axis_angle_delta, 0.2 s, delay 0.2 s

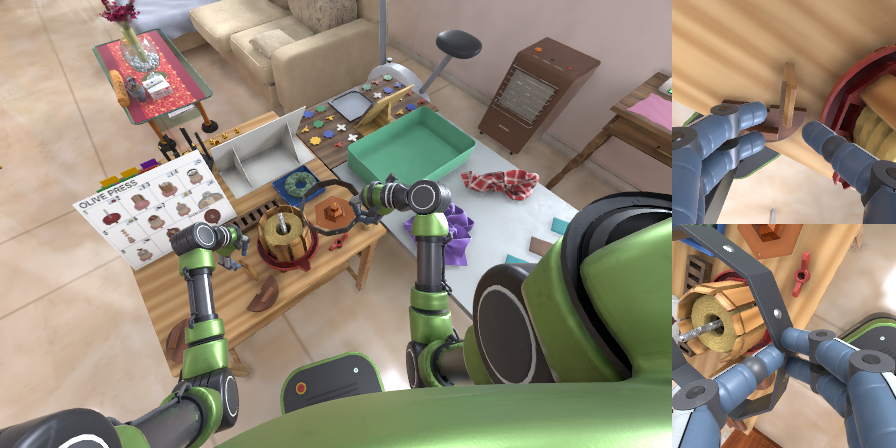R 488 -203 1102, 30 23 -92, -60 -71 -37, 0, tips 0 -7 145, 12 7 146, -12 7 146. L 532 176 941, -3 2 -100, 71 -70 -4, 25, tips 0 22 145, 12 -21 147, -12 -21 146. Base. Camera 98 -19 1757, 49 -14 -86, -28 -96 0

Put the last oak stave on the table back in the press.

right position: 0.0 0.0 0.1; rotation: 0.72 -0.69 -0.01 0.6; thumb: 0.0 2.3 -1.4; index: 0.0 -1.6 -0.8; middle: 0.0 -1.7 -0.9
left position: -0.1 0.0 -1.8; rotation: 0.21 0.12 -0.97 0.4; gripper: 2.5; thumb: 0.0 0.0 0.0; index: 0.0 0.0 0.0; middle: 0.0 0.0 0.0
base: 0.0 0.0 0.0
